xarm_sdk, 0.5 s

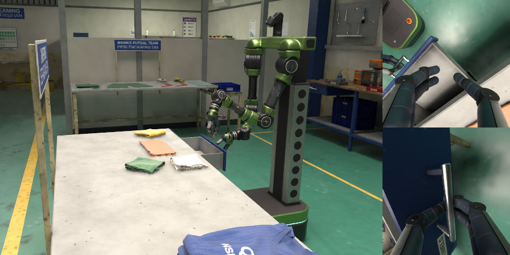R 460 17 692, 69 -1 -72, -72 1 -69, 0, tips 0 0 141, 12 4 145, -12 4 145. L 580 215 877, 0 0 -100, 77 64 0, 26, tips 0 22 145, 12 -21 147, -12 -21 146. Base. Camera 1425 2235 1441, -32 -92 -23, -95 33 1
right.set_servo_cartesian([459.9, 16.7, 691.6, -136.1, 0.0, -90.5])
right.set_gripper_position(0)
right.move_thumb(0.0, 0.4, 141.1)
right.move_index(11.5, 3.6, 144.6)
right.move_middle(-11.5, 3.6, 144.6)
left.set_servo_cartesian([580.2, 215.0, 877.1, -180.0, 0.0, 130.0])
left.set_gripper_position(177)
left.move_thumb(0.0, 22.4, 145.4)
left.move_index(11.5, -20.8, 146.6)
left.move_middle(-11.5, -21.2, 146.3)
base.move(0.0, 0.0, 0.0)

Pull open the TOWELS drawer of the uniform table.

right.set_servo_cartesian([445.8, 17.4, 693.4, -139.0, 0.1, -90.4])
right.move_thumb(0.0, 15.9, 130.8)
right.move_index(11.5, -11.4, 136.5)
right.move_middle(-11.5, -12.4, 136.6)
left.set_servo_cartesian([579.9, 214.8, 877.4, -180.0, 0.0, 130.0])
left.set_gripper_position(180)
left.move_thumb(0.0, 22.3, 145.4)
left.move_index(11.5, -20.7, 146.6)
left.move_middle(-11.5, -21.9, 146.4)
base.move(0.2, 0.1, 0.0)
